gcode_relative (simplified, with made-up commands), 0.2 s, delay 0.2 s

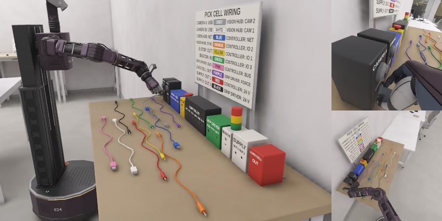R 687 -245 45, 51 13 -85, 23 -97 -1, 10, tips 12 24 104, 13 57 106, 6 38 53, -9 36 47, -18 35 43. Base. Camera 663 -1750 417, 3 95 -30, 100 -4 -2

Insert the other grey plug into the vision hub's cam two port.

G91 G1 X-7.9 Y-2.5 Z8.5 A0.0 B0.0 C0.0 S11.7
M100 (thumb) 0.6 -0.9 0.0
M100 (middle) 0.0 -0.2 1.9
M100 (ring) 0.0 -0.5 1.6
M100 (little) 0.4 -0.8 1.5
